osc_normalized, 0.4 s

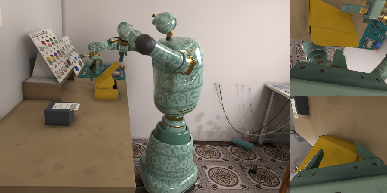R 556 -108 109, 4 61 -79, 26 -77 -59, 100. L 405 -18 237, 0 -44 -90, -9 -90 43, 0. Base. Camera 681 1431 528, -28 -90 -33, -96 27 9

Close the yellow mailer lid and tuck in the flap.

[-0.073, 0.259, -0.114, -0.009, -0.163, 0.214, -0.82, -0.067, -0.342, -0.062, 0.022, -0.011, 0.002, 1.00, 0.000, 0.000, 0.000]
